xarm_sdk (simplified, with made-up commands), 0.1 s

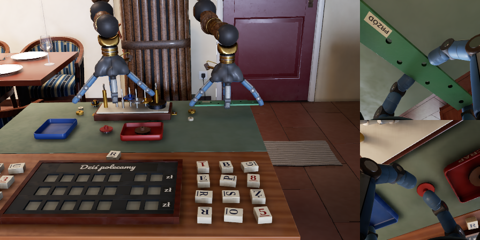R 596 -141 859, -1 0 -100, 98 20 -1, 22, tips 0 -21 163, 146 0 158, 0 21 162, -145 0 158. L 543 296 804, 0 0 -100, -100 8 0, 35, tips 0 30 163, 139 0 164, 0 -25 163, -137 0 164. Base. Camera 2003 87 1337, -93 1 -37, 3 100 -3
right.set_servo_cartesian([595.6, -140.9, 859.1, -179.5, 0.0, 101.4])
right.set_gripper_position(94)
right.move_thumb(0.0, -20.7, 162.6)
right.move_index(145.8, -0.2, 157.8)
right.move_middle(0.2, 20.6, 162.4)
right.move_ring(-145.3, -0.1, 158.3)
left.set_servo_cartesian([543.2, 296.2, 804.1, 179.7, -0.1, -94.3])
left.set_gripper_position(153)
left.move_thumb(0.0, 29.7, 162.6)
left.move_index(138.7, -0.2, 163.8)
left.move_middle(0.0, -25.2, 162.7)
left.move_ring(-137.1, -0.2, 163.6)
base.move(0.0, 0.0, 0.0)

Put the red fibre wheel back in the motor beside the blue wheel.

right.set_servo_cartesian([628.0, -153.4, 839.3, -180.2, -0.1, 110.6])
right.set_gripper_position(92)
right.move_thumb(0.0, -20.7, 162.5)
right.move_index(144.9, -0.2, 158.5)
right.move_middle(0.2, 20.9, 162.6)
right.move_ring(-146.4, -0.1, 157.3)
left.set_servo_cartesian([543.6, 296.3, 804.4, 179.7, 0.0, -94.3])
left.set_gripper_position(88)
left.move_thumb(0.0, 14.6, 152.6)
left.move_index(130.8, -0.3, 169.6)
left.move_middle(0.6, -0.2, 143.7)
left.move_ring(-129.8, 0.0, 168.8)
base.move(0.1, 0.1, 0.0)
